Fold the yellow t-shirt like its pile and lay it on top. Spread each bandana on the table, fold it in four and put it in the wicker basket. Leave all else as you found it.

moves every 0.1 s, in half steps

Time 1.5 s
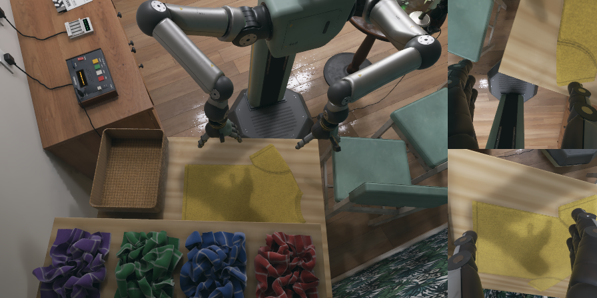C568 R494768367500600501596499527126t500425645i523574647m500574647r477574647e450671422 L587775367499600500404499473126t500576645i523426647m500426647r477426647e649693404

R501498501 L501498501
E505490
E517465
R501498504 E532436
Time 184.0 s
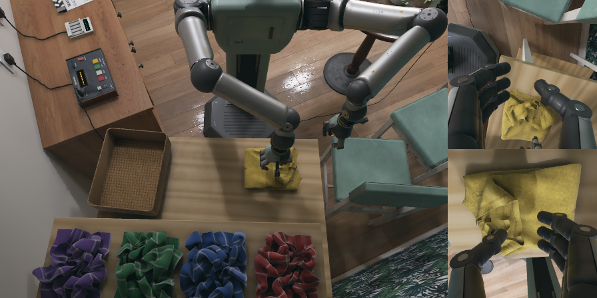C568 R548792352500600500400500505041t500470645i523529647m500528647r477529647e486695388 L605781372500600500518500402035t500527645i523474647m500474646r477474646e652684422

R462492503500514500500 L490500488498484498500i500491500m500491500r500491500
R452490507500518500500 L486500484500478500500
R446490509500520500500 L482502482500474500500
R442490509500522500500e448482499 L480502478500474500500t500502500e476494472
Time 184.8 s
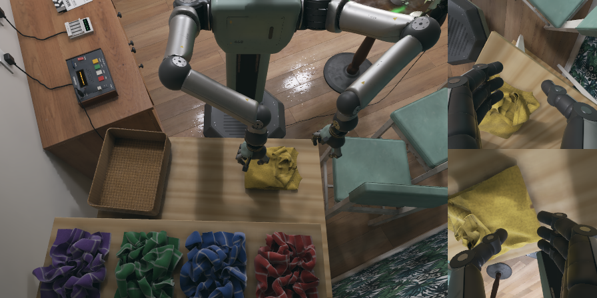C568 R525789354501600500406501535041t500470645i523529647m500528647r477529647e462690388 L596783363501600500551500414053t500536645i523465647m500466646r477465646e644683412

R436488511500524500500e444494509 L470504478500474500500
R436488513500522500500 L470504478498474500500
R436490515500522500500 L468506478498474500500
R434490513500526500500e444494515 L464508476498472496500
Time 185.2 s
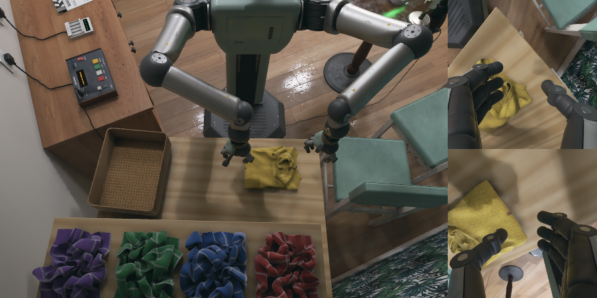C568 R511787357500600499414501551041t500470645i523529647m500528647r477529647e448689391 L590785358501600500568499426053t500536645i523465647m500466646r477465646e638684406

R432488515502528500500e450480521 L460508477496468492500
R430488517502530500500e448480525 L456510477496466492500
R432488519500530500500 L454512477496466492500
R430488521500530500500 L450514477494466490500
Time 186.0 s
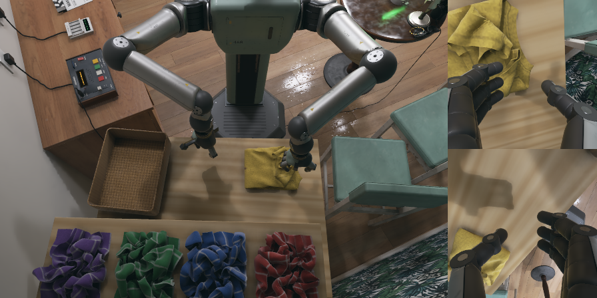C568 R480782364500600499446501584041t500470645i523529647m500529647r477529647e421685405 L568792346514599499594486469053t500536645i523465647m500466646r477465646e610689389

R430486525502528500500e455482543 L438520477494468492500
R438488525500524500500e459494539 L444518481496472492500
R448490523500522500500 L452516483496476494500
R462494517500516500500 L464512486496482496500e440512493
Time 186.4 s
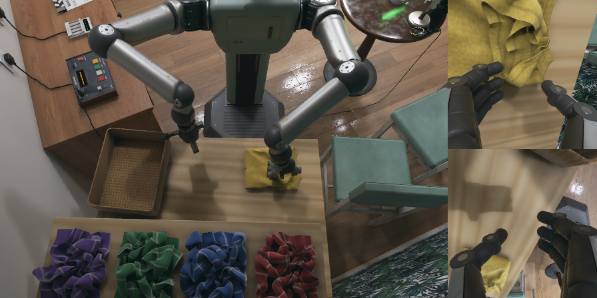C568 R467780369501600500461501592041t500470645i523529647m500529647r477529647e410683414 L557796342520598500597480489053t500536645i523465647m500466646r477465646e593695384

R476494510500510502500 L476508492498488498500e452504497
R488494506500506502500 L490502496498494498500
hold
R502498502
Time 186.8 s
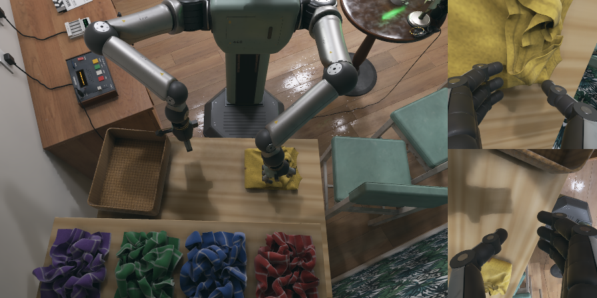C568 R462779370500600499468501595041t500470645i523529647m500529647r477529647e408684417 L552798340522598500598478497053t500536645i523465647m500466646r477465646e587695384

hold
hold
hold
R504498502
L504498502
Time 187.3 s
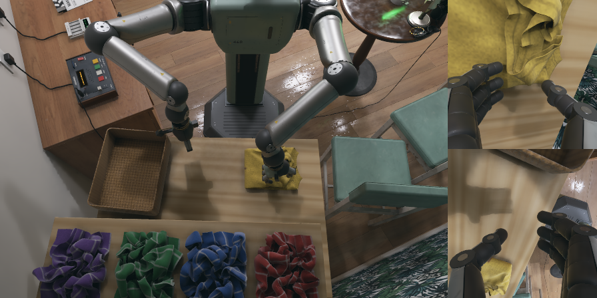C568 R462779370500600499468501595041t500470645i523529647m500529647r477529647e408684417 L552798340522598500598478497053t500536645i523465647m500466646r477465646e587695384

hold
hold
hold
L502504504
L502508506
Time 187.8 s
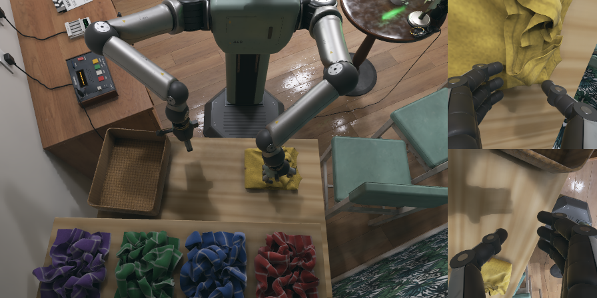C568 R462779370500600499468501595041t500470645i523529647m500529647r477529647e408684417 L552798340522598500598478497053t500536645i523465647m500466646r477465646e587695384

L502512506
L502516506
L502518506
L500516506
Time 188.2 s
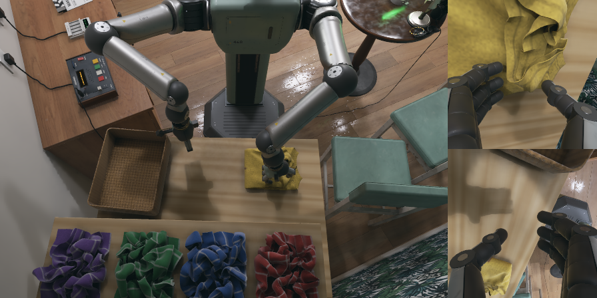C568 R462779370500600500468501595041t500470645i523529647m500529647r477529647e408684417 L552802341522598500598478497053t500536645i523465647m500466646r477465646e587697384

L500516506
L502516506
L502514506
L502510506
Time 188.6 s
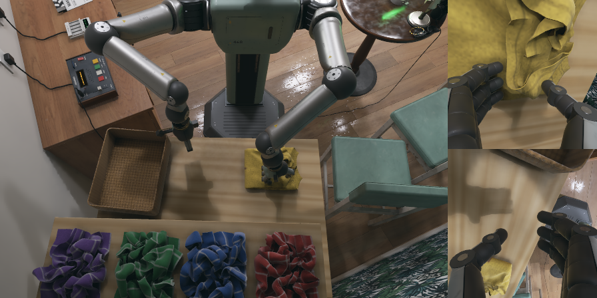C568 R462779370500600500468501595041t500470645i523529647m500529647r477529647e408684417 L552805342522598500598478497053t500536645i523465647m500466646r477465646e587700383

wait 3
L502500502t500498500i500502500m500502500r500502500
Lt500495500i500505500m500505500r500505500
hold
Lt500495500i500505500m500505500r500504500
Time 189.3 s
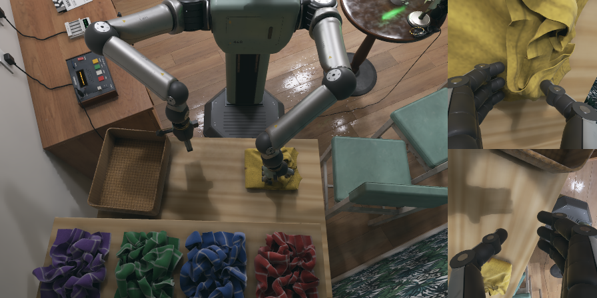C568 R462779370500600500468501595041t500470645i523529647m500529647r477529647e408684417 L552806342522598500598478497047t500533645i523468647m500469647r477468646e587700383

Lt500495500i500505500m500505500r500505500
Lt500495500i500505500m500505500
Lt500495500i500505500m500505500r500504500
Lt500495500i500505500m500505500r500504500
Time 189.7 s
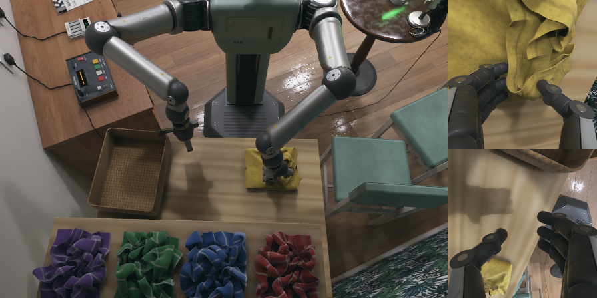C568 R462779370500600500468501595041t500470645i523529647m500529647r477529647e408684417 L552806342522598500598478497037t500528645i523474647m500474646r477473646e587700383

Lt500495500i500505500m500505500r500504500
Lt500495500i500505500m500505500r500504500
L502500502t500495500i500505500m500505500r500504500
Lt500495500i500505500m500505500r500504500
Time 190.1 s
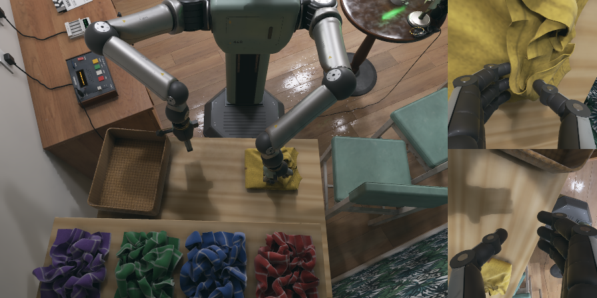C568 R462779370500600500468501595041t500470645i523529647m500529647r477529647e408684417 L552806342522598500598478497027t500524645i523478647m500479647r477477646e587700383

L504500502t500495500i500505500m500505500r500504500
Lt500495500i500505500m500505500r500504500
Lt500495500i500505500m500505500r500504500
Lt500495500i500505500m500505500r500504500
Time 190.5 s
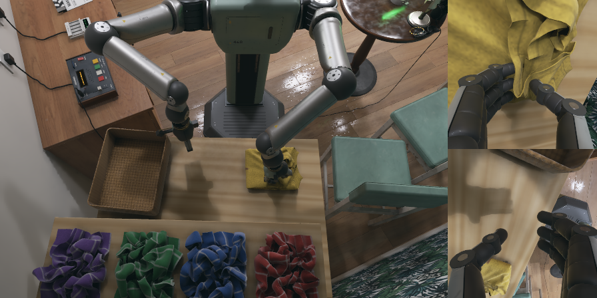C568 R462779370500600500468501595041t500470645i523529647m500529647r477529647e408684417 L552806342522598500598478497016t500518645i523484647m500484647r477482646e587700383

Lt500495500i500505500m500505500r500504500
Lt500495500i500505500m500505500r500504500
L504500502t500495500i500506500m500506500r500504500
Lt500495500i500506499m500506499r500504500
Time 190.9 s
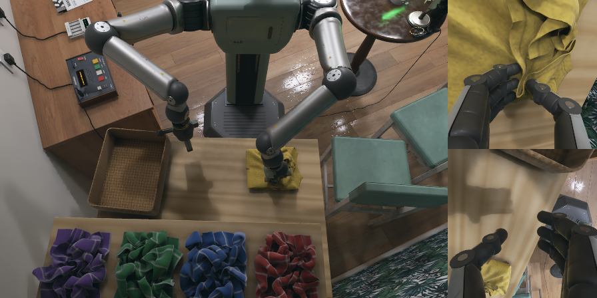C568 R462779370500600499468501595041t500470645i523529647m500529647r477529647e408684417 L552806342522598500598478497006t500513645i523490647m500489647r477486646e587700383

Lt500495500i500506499m500506499r500504500
Lt500495500i500506500m500506500r500504501
Lt500494499r500504500
Lt500493499i500505500m500507499r500505500
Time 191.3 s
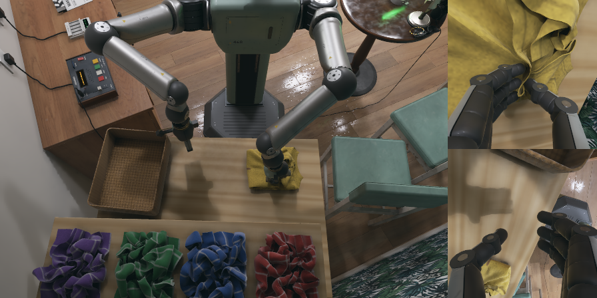C568 R462779370500600499468501595041t500470645i523529647m500529647r477529647e408684417 L553807342522598500598478497002t500511646i523495647m500491648r477490647e587700383

L502500502t500498499i500505499m500506498r500506499
Lm500505498r500505500
L504500502r500505500
Lr500505500
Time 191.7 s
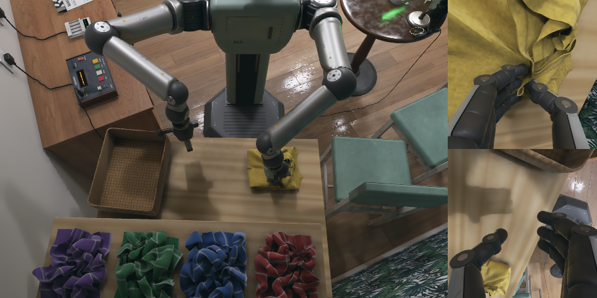C568 R462779370500600499468501595041t500470645i523529647m500529647r477529647e408684417 L553807342522598500598478497001t500511646i523498647m500492649r477495647e588701383

Lt500496499m500506498r500501500
Lt500493497i500503499m500507497r500501499
Lt500489495i500504498m500509496r500502498
Lt500488495i500505498m500510496r500503498
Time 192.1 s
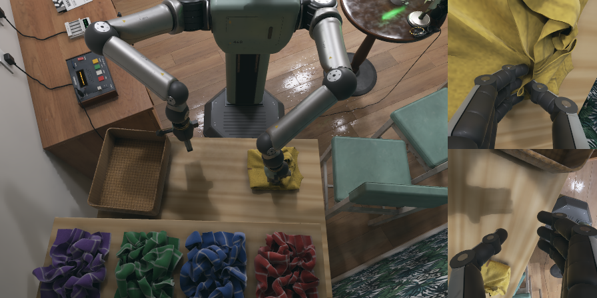C568 R462779370500600500468501595041t500470645i523529647m500529647r477529647e408684417 L553807342522598500598478497001t500511646i523499647m500492649r477497646e588701383

hold
hold
hold
hold
L504494502500500504500
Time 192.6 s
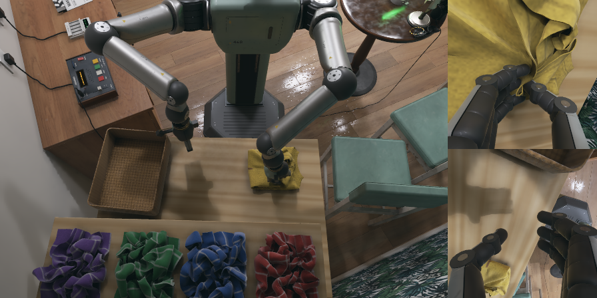C568 R462779370500600500468501595041t500470645i523529647m500529647r477529647e408684417 L553807342522598500598478497000t500509645i523501646m500491649r477499645e588701383

L506490502500500506500
L508488502500500508500
L508486502500500510500
L508482500500500512500
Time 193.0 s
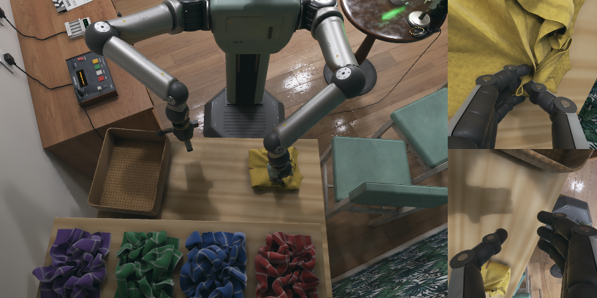C568 R462779370500600500468501595041t500470645i523529647m500529647r477529647e408684417 L554804342515599500599485497000t500509645i523501646m500491649r477499645e593699384

L508482500500500512500
L510484500500500510500
L510484500500500510500
L510482502500500510500
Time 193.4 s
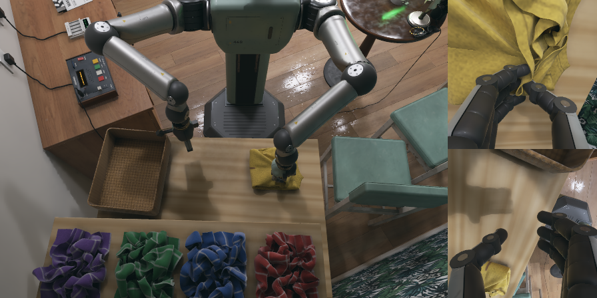C568 R462779370500600500468501595041t500470645i523529647m500529647r477529647e408684417 L556801341507600500600493497000t500509645i523501646m500491649r477499645e601697385

L508484502500500510500
L508486500500500510500
L506490500500500508500
R502498500 L504494502
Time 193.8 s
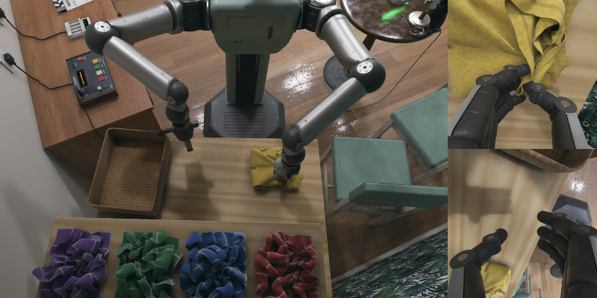C568 R462779370500600499468501595041t500470645i523529647m500529647r477529647e408684417 L557798341501600500600499497000t500509645i523501646m500491649r477499645e607696386

hold
hold
hold
L496494502500500502500
L490488504
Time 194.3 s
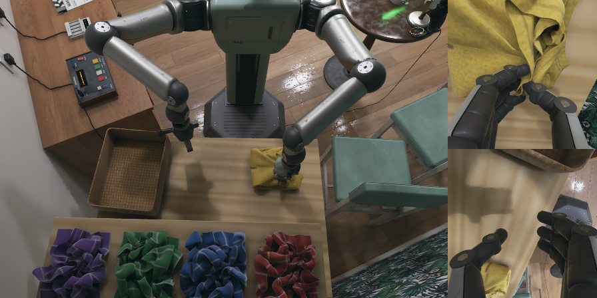C568 R462779370500600500468501595041t500470645i523529647m500529647r477529647e408684417 L556798341500600500600500497000t500509645i523501646m500491649r477499645e608696387

L482482504500500504500
L476478504500500506500
L472476506500500508500e490488500
L468476506500500508500
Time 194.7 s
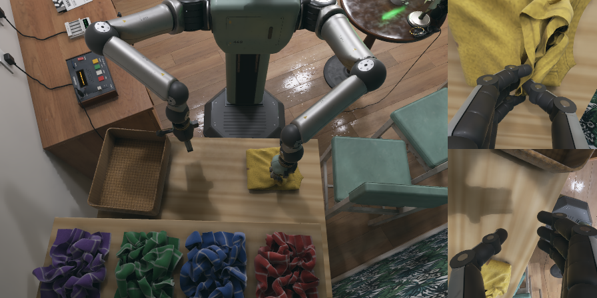C568 R462779370500600500468501595041t500470645i523529647m500529647r477529647e408684417 L551793342496600500600504497000t500508645i523503645m500491649r477499645e607694387

L466476506500500508500
L466478506500500508500
L466482506500500508500
L464488506500500510500
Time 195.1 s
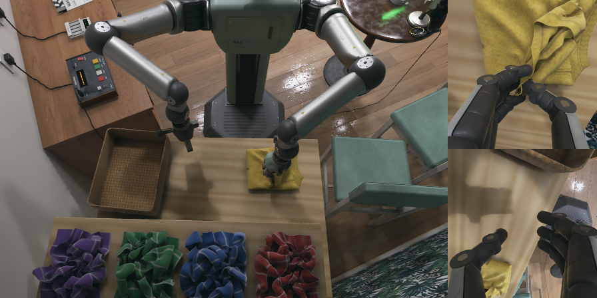C568 R462779370500600500468501595041t500470645i523529647m500529647r477529647e408684417 L543789343490600501599510497000t500508645i523503645m500491649r477499645e605693387

L464494506500500510500
L464498506500500512500
L464498504500500514500
L464498506500500514500
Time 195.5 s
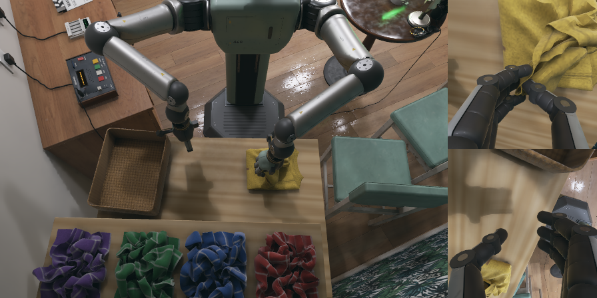C568 R462779370500600500468501595041t500470645i523529647m500529647r477529647e408684417 L535788344482598501598518497000t500508645i523503645m500491649r477499645e605695386

L464498506500500514500
L462500507500500514500
L462500505500500514500
L462500505500500514500
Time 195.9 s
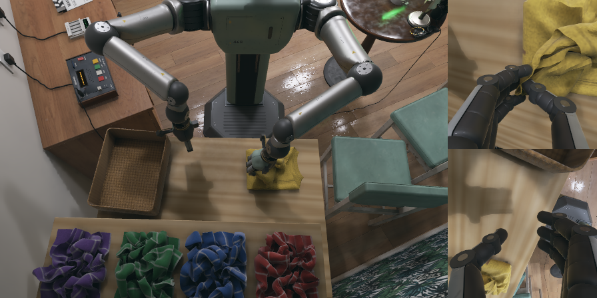C568 R462779370500600499468501595041t500470645i523529647m500529647r477529647e408684417 L526788345472596501596528497000t500508645i523503645m500491649r477499645e606699386

L462500507500500514500e492512496
L460500507498500514500
L464500506498500514500
L470500504500500512500
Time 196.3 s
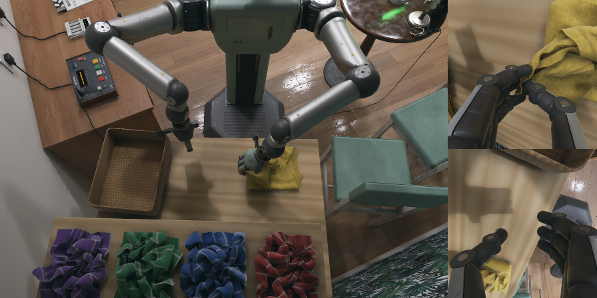C568 R462779370500600499468501595041t500470645i523529647m500529647r477529647e408684417 L517789346462593501593538497000t500508645i523503645m500491649r477499645e605702385

L478500504500500508500
L484498504500500506500
L492498504
hold
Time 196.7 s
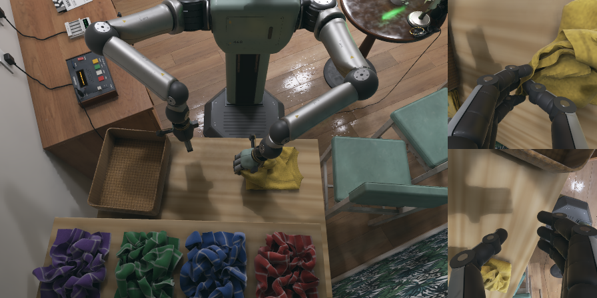C568 R462779370500600500468501595041t500470645i523529647m500529647r477529647e408684417 L513789346458591502591542497000t500508645i523503645m500491649r477499645e605703385

hold
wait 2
R504498502502504498500t500499500m500501500
R506498502502510496500t500496500i500504500m500505500r500504500
R508498504502514494500
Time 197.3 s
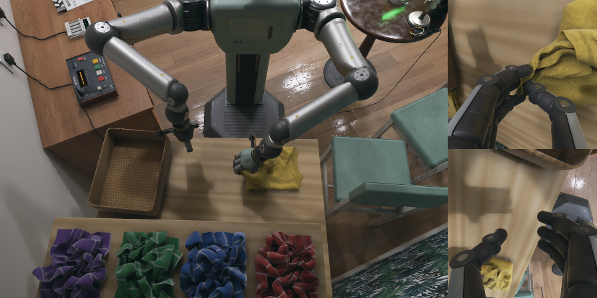C568 R463779370501600500470500595042t500469645i523529647m500529647r477529647e408684417 L513789346458591501591542497000t500508645i523503645m500491649r477499645e605703385

R510498504502518494500
R512498502502522492500t500498500
R514498502502526490500
R518500502504530488500
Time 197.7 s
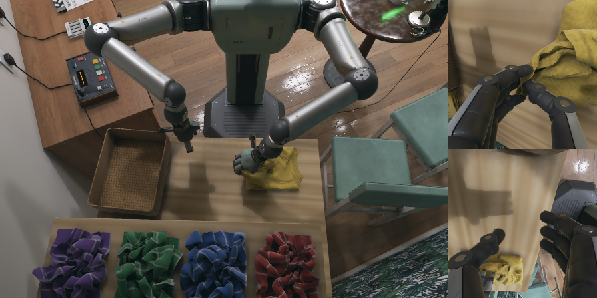C568 R465779370508600501488500599049t500466645i523533647m500533647r477533647e406686418 L513789346458591501591542497000t500508645i523503645m500491649r477499645e605703385

R520500502504532486500
R520500502504534486500
R522500502504534486500
R524502504504534486500
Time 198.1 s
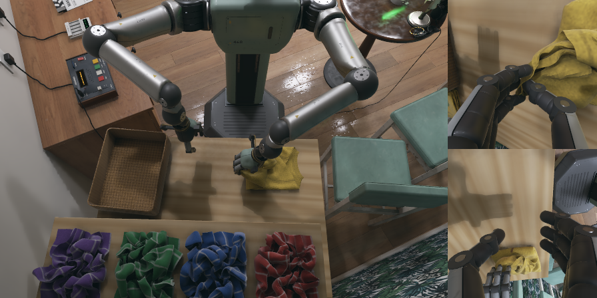C568 R469779370517598501510497599049t500466645i523533647m500533647r477533647e403690419 L513789346458591501591542497000t500508645i523503645m500491649r477499645e605703385

R524502502504534486500e490514506
R526500502504534486500e492512506
R526502504504534486500e492514506
R526502504504532486500
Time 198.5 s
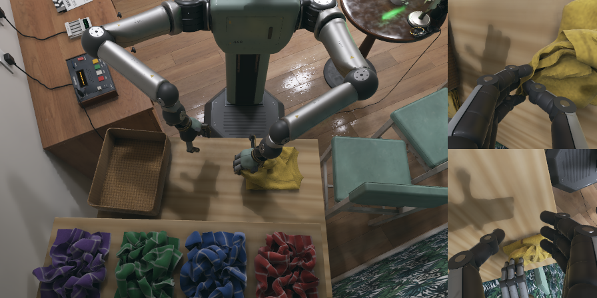C568 R475780370529596498538491592049t500466645i523533647m500533647r477533647e400693421 L513789346458591502591542497000t500508645i523503645m500491649r477499645e605704385

R526502502504534486500
R528502502504534486500
R530502502504534486500
R528502502504534486500
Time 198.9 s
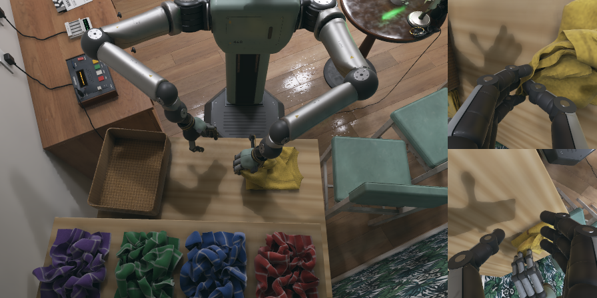C568 R481781370537593492560483579049t500466645i523533647m500533647r477533647e398698423 L513789346458591501591542497000t500508645i523503645m500491649r477499645e605703385

R528502502506532484500
R530504504510530484500
R530506502514528484500
R532508500516528482500
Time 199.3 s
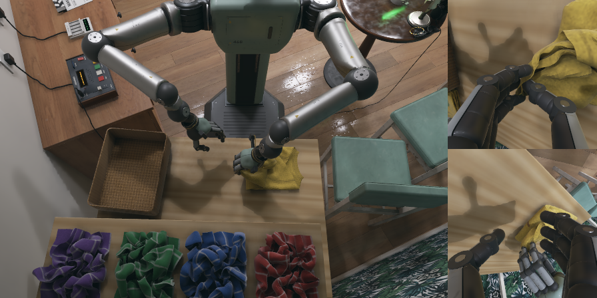C568 R487782370544589489572472563049t500466645i523533647m500533647r477533647e397702423 L513789346458591501591542497000t500508645i523503645m500491649r477499645e605704385

R534508498518528482500
R534510498518528482500
R536512498516526482500
R536514498516526482500e506518490
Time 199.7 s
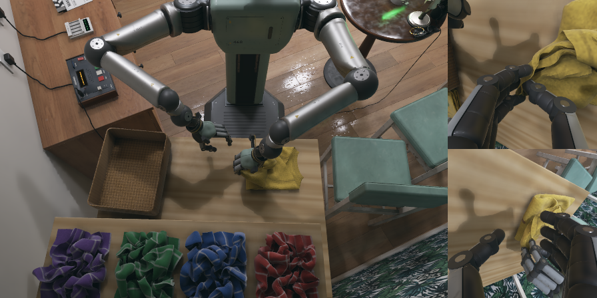C568 R495785369555583490579453539050t500466645i523533647m500533647r477533647e397706422 L513789346458591501591542497000t500508645i523503645m500491649r477499645e605704385

R536514498516528482500
R538514495516528482500
R540516497516528482500
R540516495516528484500
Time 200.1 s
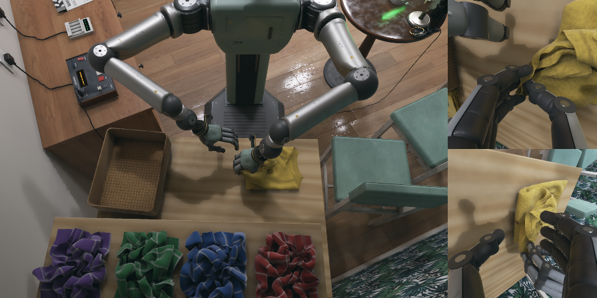C568 R503788367563576487577438515050t500466645i523533647m500533647r477533647e398711420 L513789346458591501591542497000t500508645i523503645m500491649r477499645e605704385

R540518495516528484500
R538516497514526484500
R536514498512524484500
R530512498510520488500
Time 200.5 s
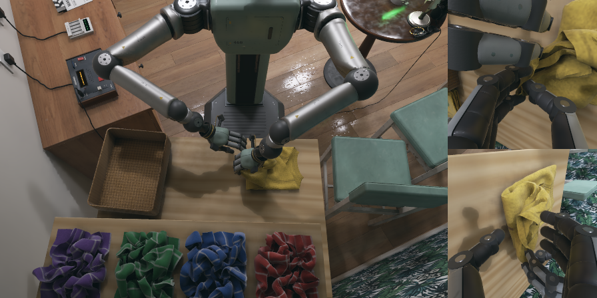C568 R512792366569570482570429492050t500466645i523533647m500533647r477533647e400718417 L513789346458591501591542497000t500508645i523503645m500491649r477499645e605704385

R524512498508516490500
R520508500506512492500
R514504502506508494500
R508500502
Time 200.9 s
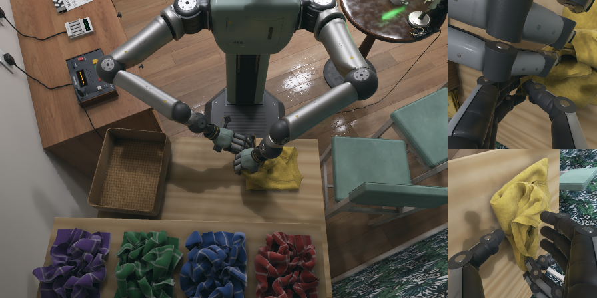C568 R516794365571567479564426481050t500466645i523533647m500533647r477533647e401721416 L513789346458591501591542497000t500508645i523503645m500491649r477499645e605704385

hold
hold
R504502500 L500498500502500502500
R508506500 L500498498504500502500
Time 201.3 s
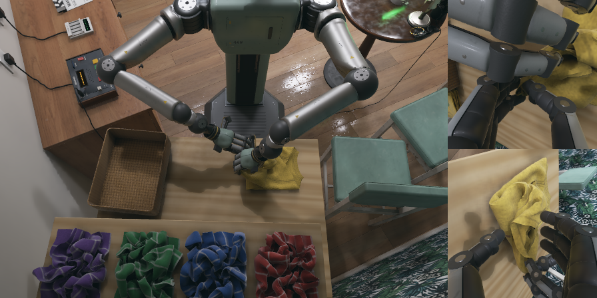C568 R516795365572567479564425481050t500466645i523533647m500533647r477533647e402722415 L513789346458591502591542497000t500508645i523503645m500491649r477499645e605704385

R512508498 L502500498508502504500
R514510496e516504484 L502500498510502506500
R516512498e518502482 L502498496510502506500
R516512500 L502498496508502506500
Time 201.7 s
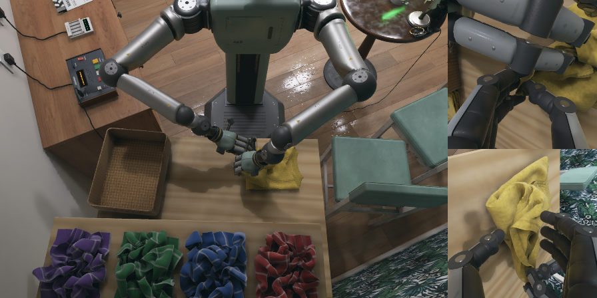C568 R519797364572567479564425481050t500466645i523533647m500533647r477533647e404722413 L513789345455589509589545499000t500508645i523503645m500491649r477499645e604705384

R514512498 L502500498508502506500
R514510498 L502498498510502506500
R516510498 L502498498510502504500
R514512498 L502498496510502504500
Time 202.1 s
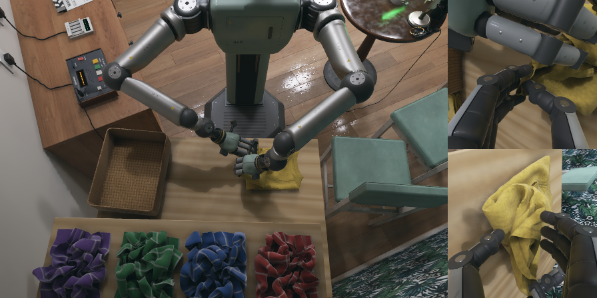C568 R522800364572567479564425481050t500466645i523533647m500533647r477533647e407724410 L513789344452586516587549501000t500508645i523503645m500491649r477499645e602707384

R512510498 L502498496508502504500
R510506498 L500498498506502504500
R506502500
hold
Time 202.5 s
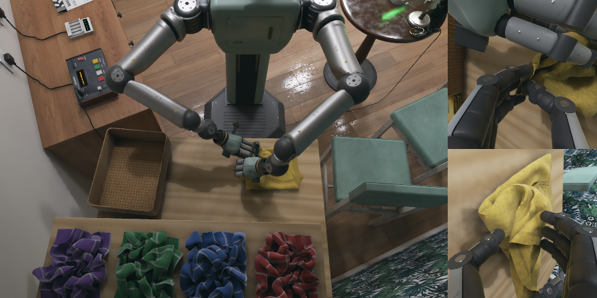C568 R524802363572567479564425481050t500466645i523533647m500533647r477533647e408725409 L513789343450584521586551502000t500508645i523503645m500491649r477499645e600708383

L502498502
hold
Rt500501500i500499500m500499500r500499500
Rt500504500i500495500m500496500r500496500
Rt500505500m500495500r500495500
Rt500505500i500494500m500495500r500495500
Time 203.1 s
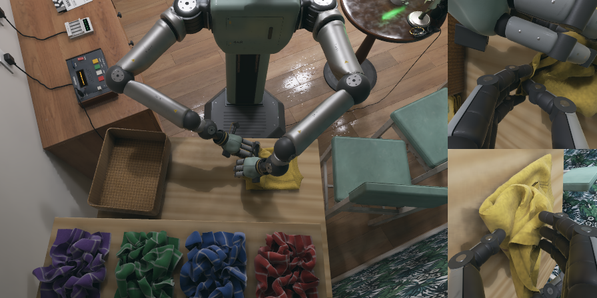C568 R524802363572567479564425481046t500467645i523531647m500532647r477531647e408725409 L513789343450584521586551502000t500508645i523503645m500491649r477499645e601708383

Rt500505500i500494500m500495500r500495500
Rt500505500i500494500m500495500r500495500
R502498502t500505500i500494500m500495500r500495500
Rt500505500i500494500m500495500r500495500
